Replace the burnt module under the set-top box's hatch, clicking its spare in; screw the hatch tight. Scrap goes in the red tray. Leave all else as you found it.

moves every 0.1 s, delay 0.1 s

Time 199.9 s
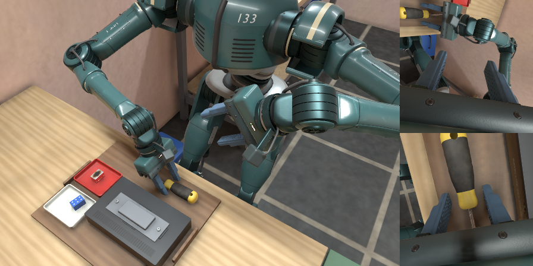C546 R481690380532592478445499416050e417635450 L508617365435562544448422535056e613605356

hold
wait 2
R498489502
R495476503
R493462504
R492454505
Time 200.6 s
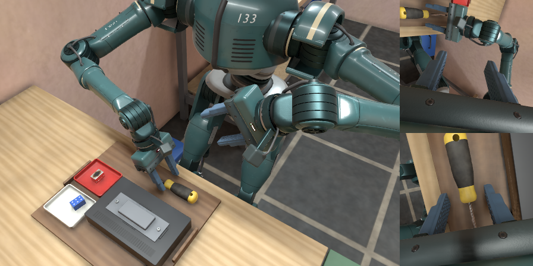C546 R480680381532592478445499417050e414631451 L508617365435562544448422535056e613605356

R491451505
R491453505
R493463504
R495475503
R498488502
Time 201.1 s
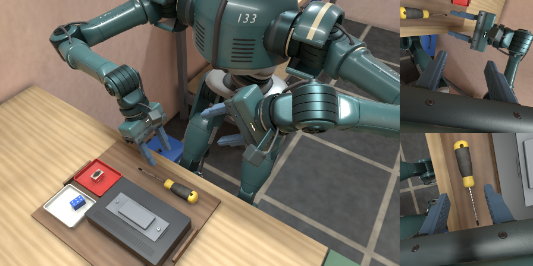C546 R476659384532592478445499417050e410621452 L508617365435562544448422535056e613605356

hold
hold
hold
hold
hold
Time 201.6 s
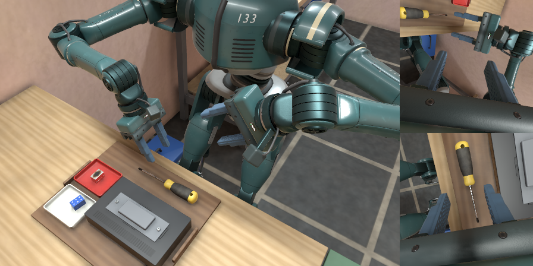C546 R475658384532592478445499417050e410621452 L508617365435562544448422535056e613605356

hold
hold
hold
hold
hold
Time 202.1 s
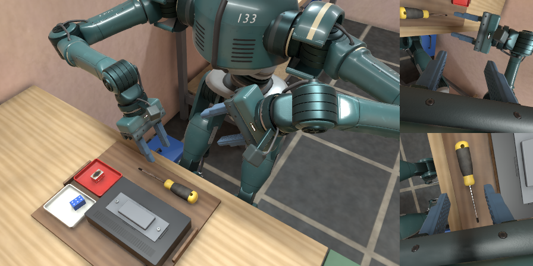C546 R476658384532592478445499417050e410621452 L508617365435562544448422535056e613605356

done
